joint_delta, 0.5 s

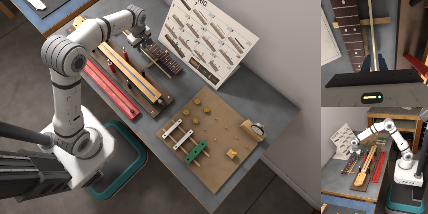R joints -16 27 95 0 59 107, 589 148 24, 0 0 -100, -100 2 0, 21. Torso joints 355. Camera 251 -363 891, 20 23 -95, 72 -70 -2

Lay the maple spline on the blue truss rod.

R499501502500497501479
